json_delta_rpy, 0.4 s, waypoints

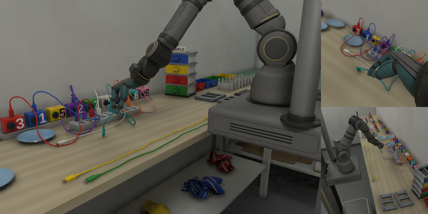R 435 296 86, 0 37 -93, 100 0 0, 0, tips 14 32 105, 15 44 106, 5 38 53. Base. Camera -209 860 326, 61 -74 -26, -77 -64 0

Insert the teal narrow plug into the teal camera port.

{"arm": {"position": {"x": 0.3, "y": -88.6, "z": -49.4}, "rotation": {"roll": 0.1, "pitch": 0.0, "yaw": -0.1}, "thumb": {"thumb_x": 0.3, "thumb_y": 10.5, "thumb_z": -3.6}, "index": {"index_x": 1.4, "index_y": -9.9, "index_z": -3.8}, "middle": {"middle_x": 0.0, "middle_y": 0.0, "middle_z": -0.1}}}
